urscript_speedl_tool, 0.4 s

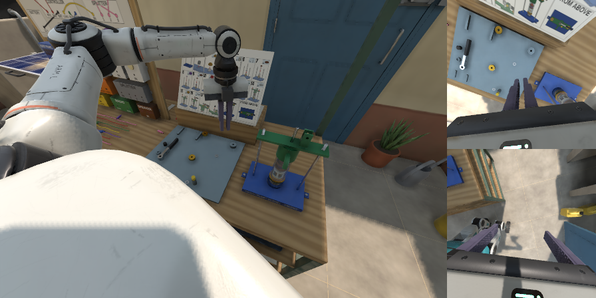R 459 184 -159, 0 100 0, 71 0 -70, 128. L 5 351 460, 0 100 0, 99 0 16, 11. Base. Head 45 46. Camera 551, 0 71 70, 100 0 0

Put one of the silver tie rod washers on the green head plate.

speedl(in_tool([0.000, 0.000, 0.000, 0.00, 0.00, 0.00]), a=5) # right
rq_move(0) # right
speedl(in_tool([0.051, -0.051, 0.197, -0.01, -0.01, 0.40]), a=5) # left
rq_move(207) # left
set_base([0.000, 0.000, 0.000])
set_head([0.00, 0.00])
